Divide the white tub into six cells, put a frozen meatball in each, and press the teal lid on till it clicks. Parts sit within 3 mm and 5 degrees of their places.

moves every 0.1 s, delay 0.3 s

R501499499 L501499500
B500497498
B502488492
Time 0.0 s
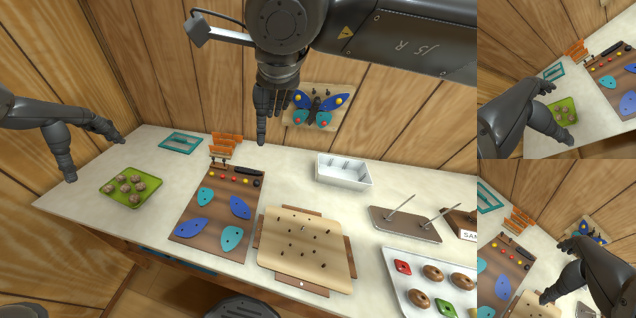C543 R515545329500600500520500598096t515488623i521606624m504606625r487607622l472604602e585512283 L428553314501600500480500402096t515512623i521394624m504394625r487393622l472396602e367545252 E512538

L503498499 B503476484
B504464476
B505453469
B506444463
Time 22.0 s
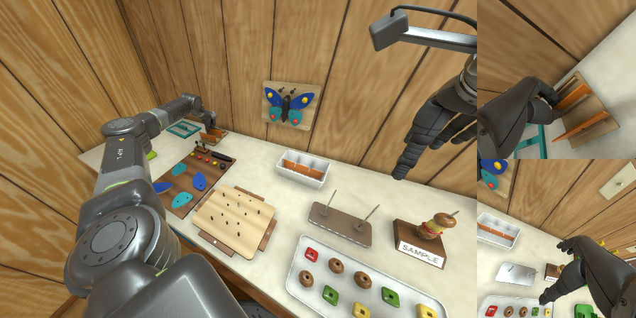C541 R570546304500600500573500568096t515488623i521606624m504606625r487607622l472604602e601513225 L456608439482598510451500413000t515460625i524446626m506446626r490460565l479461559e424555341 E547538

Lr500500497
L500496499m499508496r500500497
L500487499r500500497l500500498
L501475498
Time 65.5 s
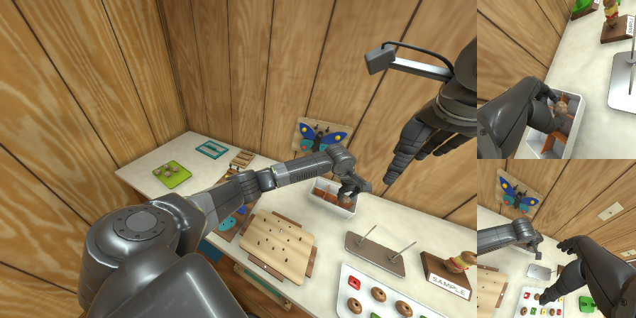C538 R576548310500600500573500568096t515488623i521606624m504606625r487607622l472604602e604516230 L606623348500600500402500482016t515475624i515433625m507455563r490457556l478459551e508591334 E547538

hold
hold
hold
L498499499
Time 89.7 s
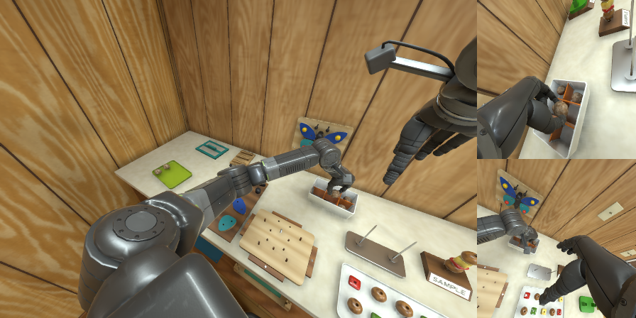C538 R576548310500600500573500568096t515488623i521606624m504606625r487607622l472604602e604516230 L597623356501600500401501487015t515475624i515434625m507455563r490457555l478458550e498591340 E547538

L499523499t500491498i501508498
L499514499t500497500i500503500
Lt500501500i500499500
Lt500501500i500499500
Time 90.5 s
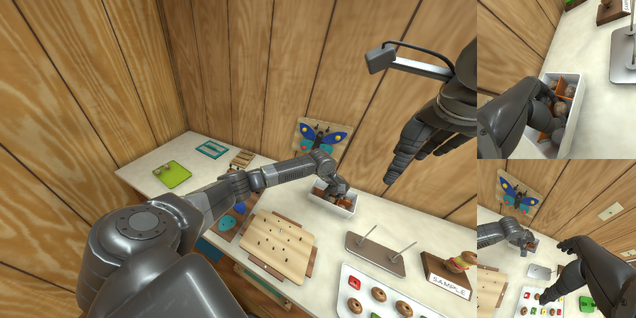C538 R576548310500600500573500568096t515488623i521606624m504606625r487607622l472604602e604516230 L597633356500600500401500487018t515477624i515432625m507455563r490457555l478458550e497595338 E547538

L500494499t500504500i500497500
L500482499t500505500i500495500m500501505r500502504l500502504
L493473501500498500500m500501506r500501503l500501503
L477473506500494500500t500501500m499500506r500502507l501502506
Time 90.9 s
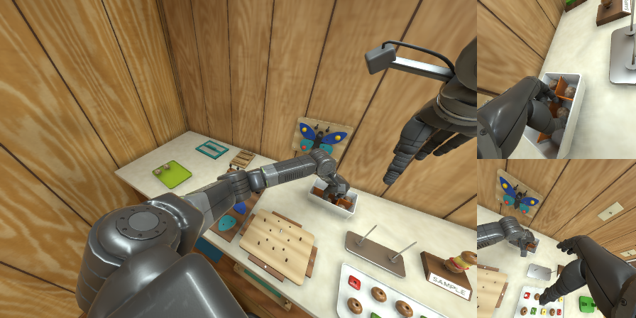C538 R576548310500600500573500568096t515488623i521606624m504606625r487607622l472604602e604516230 L597633356500600500401500487020t515478624i515431625m507455563r490457555l478458550e497595338 E547538

L460481511500490500500t500499500m499500506r500501504l501501502e464498515
L449490515500488500500m500500506l501502504
L445497516500487500500m500501504r500500502l501501503
L444499517499486500500m500500502r500500502l500500503
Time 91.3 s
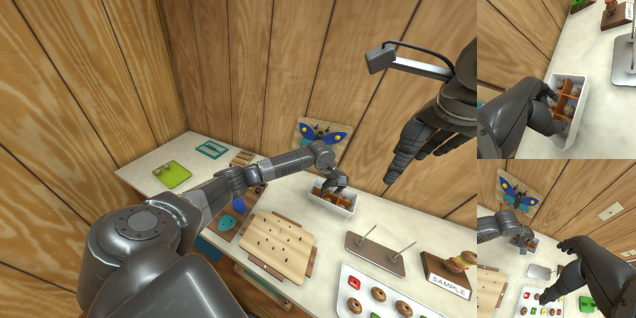C538 R576548310500600500573500568096t515488623i521606624m504606625r487607622l472604602e604516230 L589623359500600500402500480025t515481624i515426625m506456570r490460562l478460556e490593342 E547538

L444499516499486500500m500500501r500500502l500500502
L444499516500486501500r500500502
L444499516500486501500r500500502
L445499516500486501500
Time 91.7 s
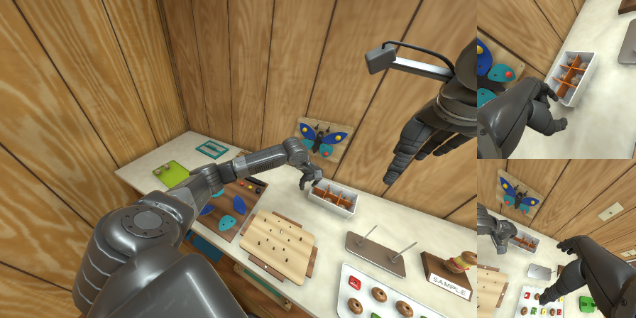C538 R576548310500600500573500568096t515488623i521606624m504606625r487607622l472604602e604516230 L567623365501600500408501462024t515481624i515426625m506457574r490460564l478461559e469594345 E547538

L444499516500486500500
L444499516500487500500
L444499516500487500500
L445499516500486501500
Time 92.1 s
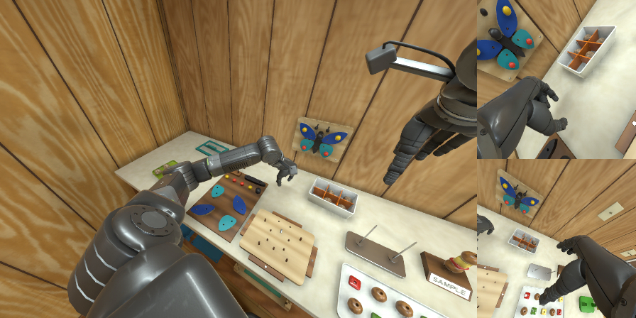C538 R577548310500600500573500568096t515488623i521606624m504606625r487607622l472604602e604516230 L544623372500600500417500444024t515481624i515426625m506457574r490460566l478461559e448591345 E547538

L445499516500486501500e454463491
L445498516500486500500
L444498517500486500500
L444499516500486500500
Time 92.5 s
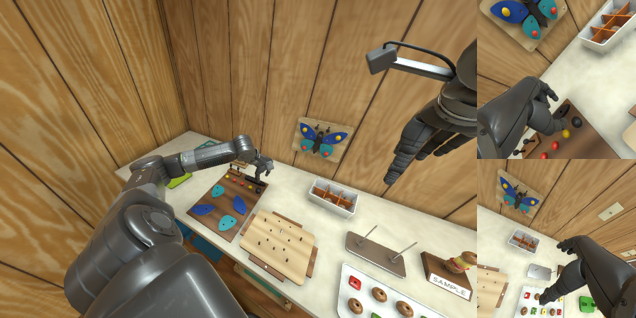C538 R577548310500600500573500568096t515488623i521606624m504606625r487607622l472604602e605516230 L522623379500600500429500430024t515481624i515426625m506457574r490460566l478461559e429580341 E547538

L444498516500486500500
L444498516500486501500
L445498517500486501500
L445499517500486500500
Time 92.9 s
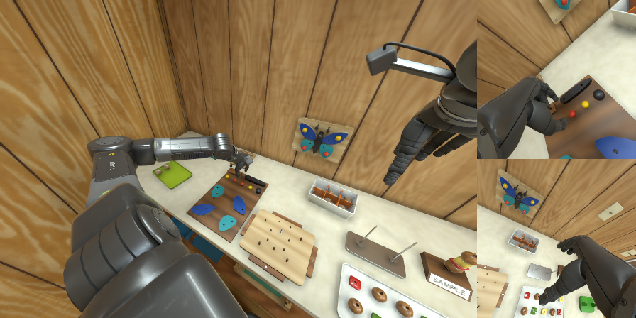C538 R577548310500600500573500568096t515488623i521606624m504606625r487607622l472604602e605516230 L500623386501600500444501417024t515481624i515426625m506457574r490460566l478461559e415556336 E547538

L444499517500486500500
L443499517500486500500
L444499516500486501500
L444500516500486501500
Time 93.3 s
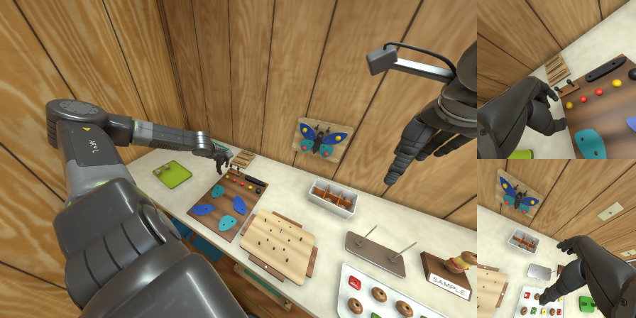C538 R577548310500600500573500568096t515488623i521606624m504606625r487607622l472604602e605516230 L477623394500600500461500408024t515481624i515426625m506457574r490460566l478461559e412535331 E547538

L445501516500486501500
L445502517500486500500
L444502517500486500500
L445502516500487500500
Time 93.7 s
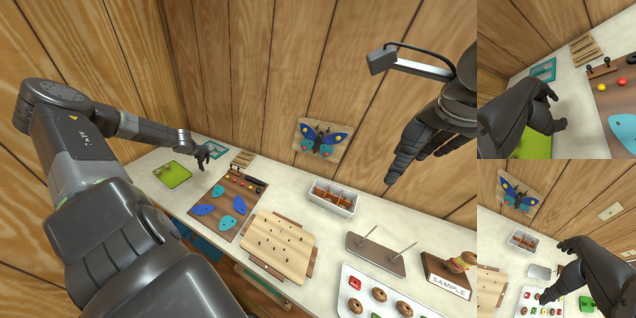C538 R577548310500600500573500568096t515488623i521606624m504606625r487607622l472604602e605516230 L455624400500600500480500402024t515481624i515426625m506457574r490460566l478461559e412527327 E547538

L446502516500486501500
L445502517500486501500
L445503517500486501500
L445502517501486500500
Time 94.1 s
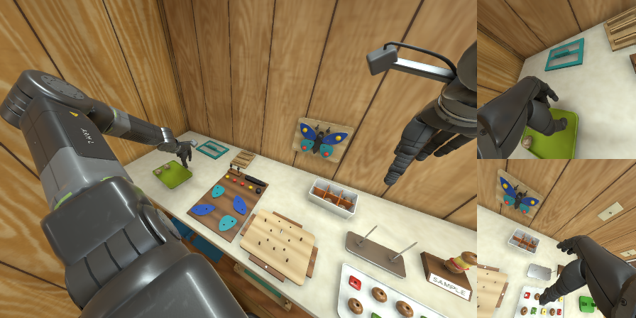C538 R577548310500600500573500568096t515488623i521606624m504606625r487607622l472604602e605516230 L432625407500600500499500400024t515481624i515426625m506457574r490460566l478461559e413525327 E547538

L450502515501487500500
L460501512500490500500
L473501507500493501500
L487499503500496501500
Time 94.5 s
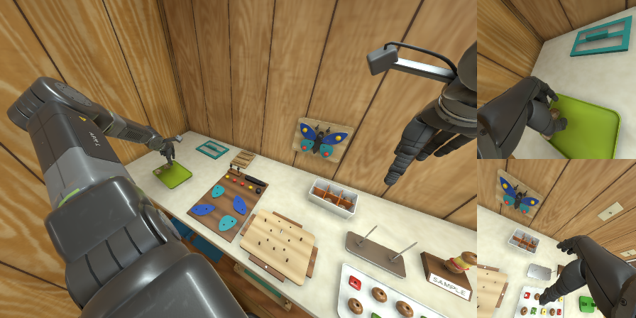C538 R577548310500600500573500568096t515488623i521606624m504606625r487607622l472604602e605516230 L410627414501600500518500402024t515481624i515426625m506457574r490460566l478461559e412530328 E547538

L496499500
hold
hold
hold
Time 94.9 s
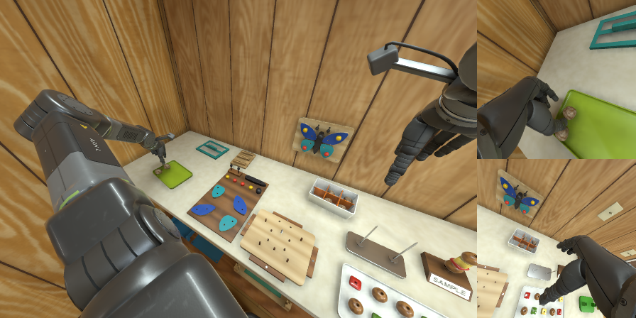C538 R577548310500600500573500568096t515488623i521606624m504606625r487607622l472604602e606516229 L403627416500600499524499403024t515481624i515426625m506457574r490460566l478461559e411534328 E547538

hold
hold
L502498499
hold
hold
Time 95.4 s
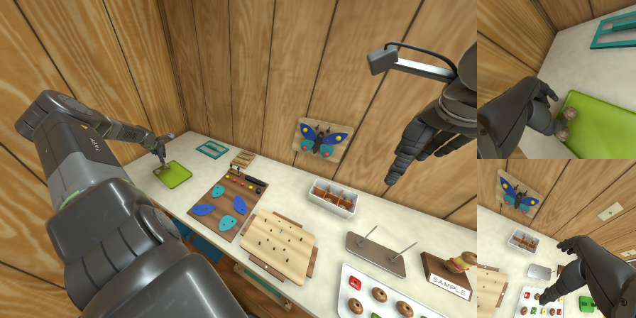C538 R577548310500600500573500568096t515488623i521606624m504606625r487607622l472604602e605516230 L403627416500600500524500403024t515481624i515426625m506457574r490460566l478461559e411534328 E547538

hold
L501511499
L501523498501500500500t500497500i500503500
L501530498t500495500i500506500
L501524499
L501515499t500496500i500506500
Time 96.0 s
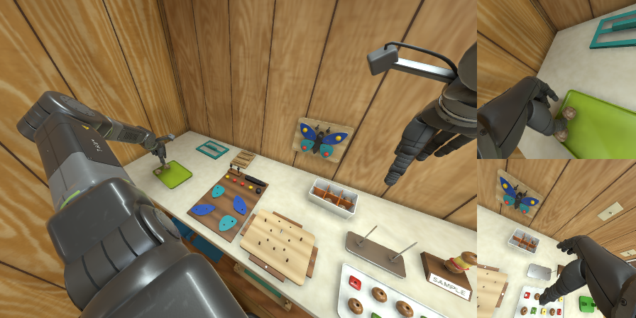C538 R577548310500600500573500568096t515488623i521606624m504606625r487607622l472604602e605517230 L403632416500600500524500403024t515480624i515426625m506457574r490460566l478461559e411537330 E547538

Lt500496500i500506500
Lt500501500i500502500
Lt500496499i501505499m500500499r500500499
Lt501491498i502509497m500500497r500500497l501499498
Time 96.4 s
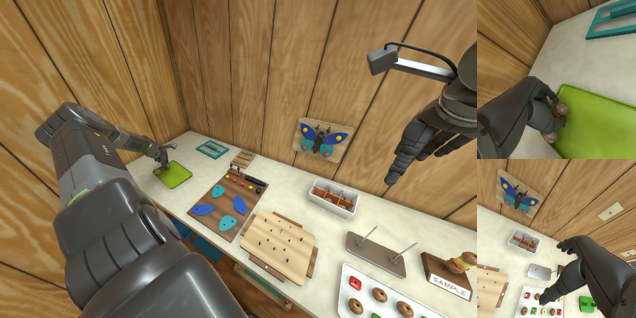C538 R577548310500600500573500568096t515488623i521606624m504606625r487607622l472604602e605516229 L403639416500600500524500403017t515476624i515432626m507457574r490460566l478461559e412541331 E547538

Lt501488497i502511497
L501497499m500500497r500500497l501499497
L502485499t501488497i501511497m500500497r500500497
L503472499m500500497l500500498
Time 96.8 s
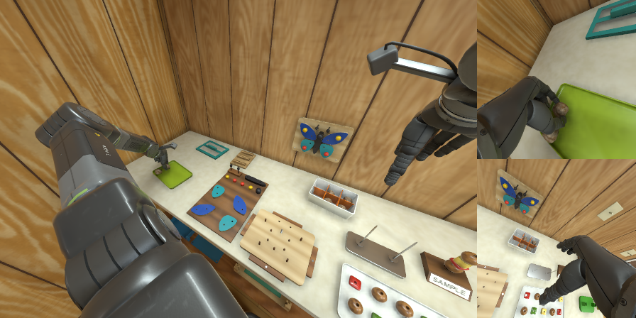C538 R577548310500600500573500568096t515488623i521606624m504606625r487607622l472604602e605516230 L403639416500600500524500403015t515476624i516434625m507457572r490460564l479461558e412541331 E547538

L509459497m500500497r500500497l500500498
L519457495m500500497l500500498
L535468491
L550486488m500500497r500499497l500499498
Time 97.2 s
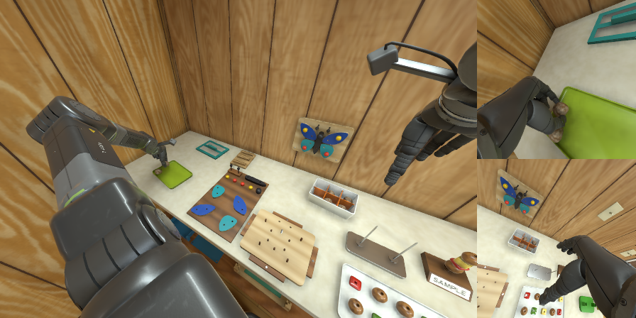C538 R577548310500600500573500568096t515488623i521606624m504606625r487607622l472604602e606516229 L404630416500600501524500403015t515475624i515434625m507456568r490460561l479460555e411534329 E547538

L558498486499501500500
L559501487
L558500487500501499500m500499498r500499499l500499498
L557500487
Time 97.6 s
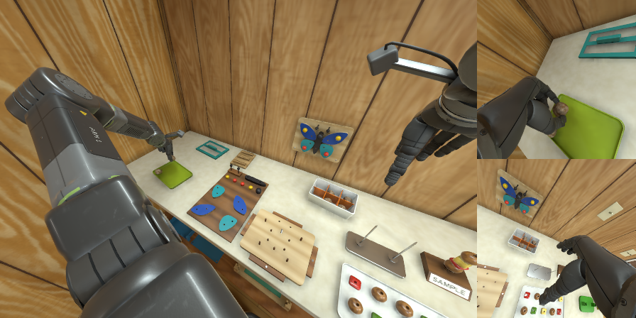C538 R577548310500600500573500568096t515488623i521606624m504606625r487607622l472604602e605516230 L421622412499600500524500403015t515475624i515434625m507456565r490459558l478459553e416523329 E547538

L558499486500502499500
L557499486r499499499
L558499486
L558500487500501500500
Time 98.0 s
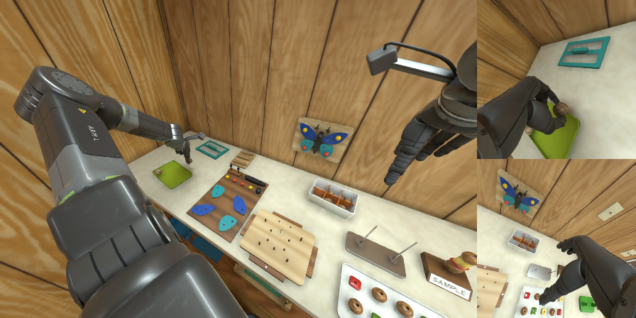C538 R577548310500600500573500568096t515488623i521606624m504606625r487607622l472604602e605516230 L444622407500600500522500403015t515475624i515434625m507455563r490458557l478458551e416526330 E547538

L557501487
L555501487500501500500
L547500488
L537498491e506590503
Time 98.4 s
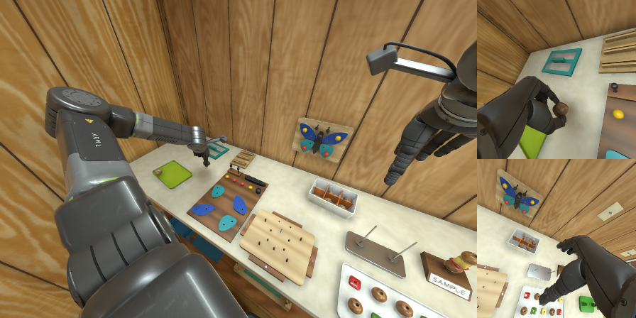C538 R577548310500600500573500568096t515488623i521606624m504606625r487607622l472604602e605516230 L467622402500600500521500402015t515475624i515434625m507455563r490457556l478458551e416538334 E547538

L534498492e516575502
L542498490500501500500e530561507
L550499488500502500500
L556500487
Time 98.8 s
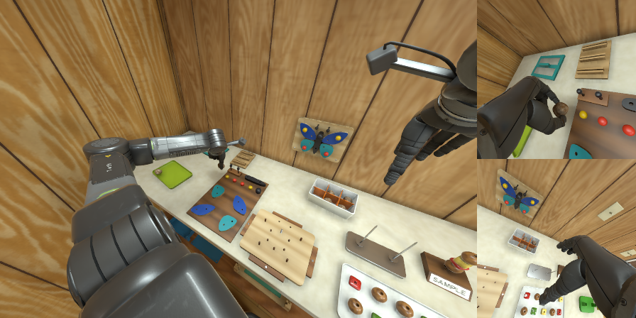C538 R577548310500600500573500568096t515488623i521606624m504606625r487607622l472604602e605516230 L483622399500600500520500402015t515475624i515434625m507455563r490457556l478458551e418571337 E547538

L558499487
L558499486501501500500
L557499486
L556499486
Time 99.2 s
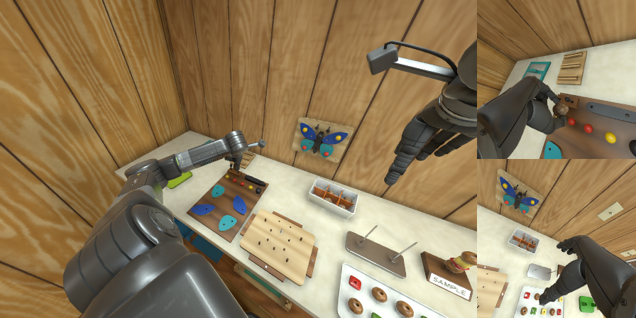C538 R577548310500600500573500568096t515488623i521606624m504606625r487607622l472604602e605516230 L504623394500600500519500402015t515475624i515434625m507455563r490457556l478458551e436589341 E547538

L556499486500501500500
L556499486
L556499486
L556499486500501499500e551499498
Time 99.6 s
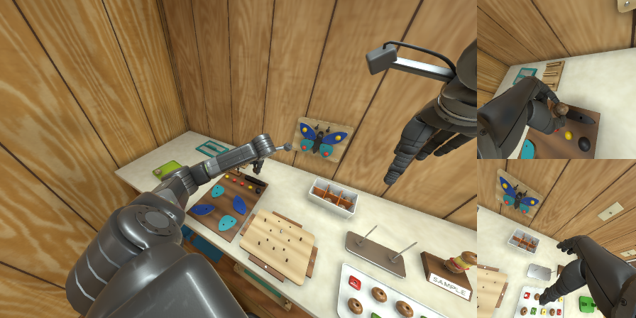C538 R577548310500600500573500568096t515488623i521606624m504606625r487607622l472604602e605516230 L527623389500600500518500402015t515475624i515434625m507455563r490457556l478458551e458597343 E547538

L557499486
L556499487501502500500
L556499486
L556498486
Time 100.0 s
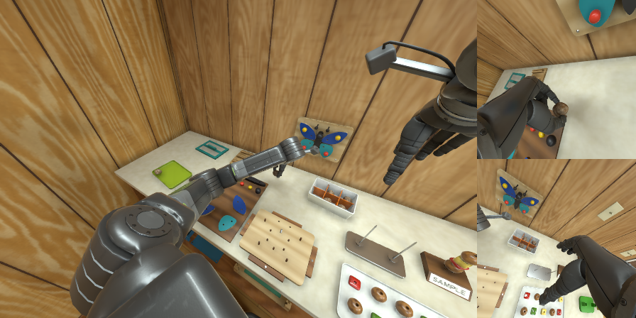C538 R577548310500600500573500568096t515488623i521606624m504606625r487607622l472604602e604516230 L549623384500600500516500401015t515475624i515434625m507455563r490457556l478458551e479598342 E547538

L557498486500501499500
L557499486
L555499486
L548499487501501499500
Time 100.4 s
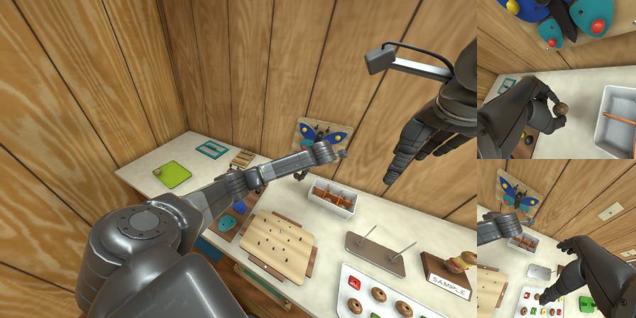C538 R576548310500600500573500568096t515488623i521606624m504606625r487607622l472604602e604516230 L572623379500600500514500401015t515475624i515434625m507455563r490457556l478458551e500594337 E547538

L538498490
L524498494
L510498497
hold
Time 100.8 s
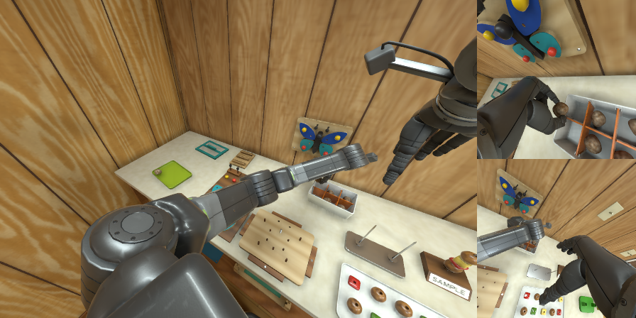C538 R576548310500600500573500568096t515488623i521606624m504606625r487607622l472604602e604516230 L591623375500600500513500401015t515475624i515434625m507455563r490457556l478458551e518586329 E547538

hold
hold
hold
hold
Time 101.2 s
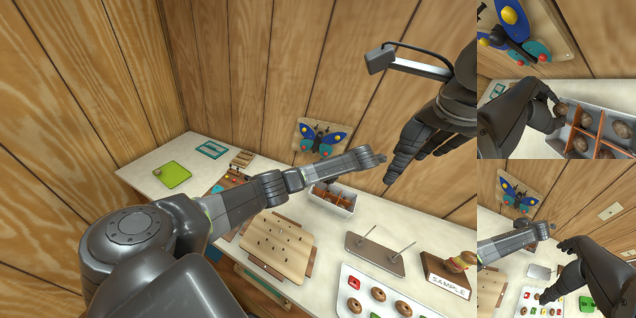C538 R576548310500600500573500568096t515488623i521606624m504606625r487607622l472604602e604516230 L594623374500600500513500401015t515475624i515434625m507455563r490457556l478458551e521585327 E547538

L498499499
hold
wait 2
L498509500499501501500
L498520500
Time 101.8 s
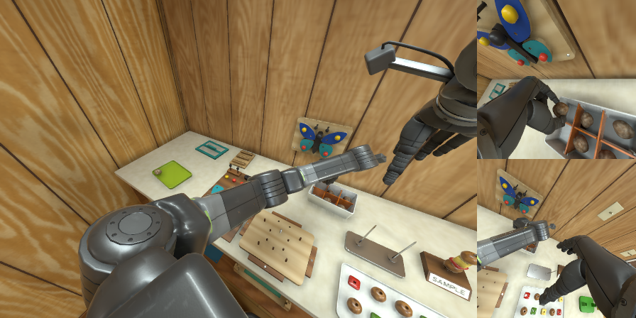C538 R576548310500600500573500568096t515488623i521606624m504606625r487607622l472604602e604516230 L594623374501600500513500401015t515475624i515434625m507455563r490457556l478458551e521585327 E547538

L498527500
L500523499t500491498i501508498
L499513499t500497500i500503500
Lt500501500i500499500
